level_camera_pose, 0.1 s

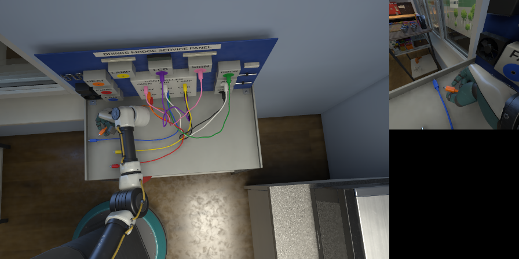R -372 1256 222, -41 79 -45, -74 0 67, 11, tips 17 29 125, 15 65 125, 6 43 74, -10 41 66, -22 39 60. Base. Camera 1270, 0 98 18, 100 0 0
R407814306459579455426500567011t500500500i500500500m500500500r500500500l500500500 B500500500

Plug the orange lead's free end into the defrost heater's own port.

R407815305459579455426500568009t495501498i500499500l501500499
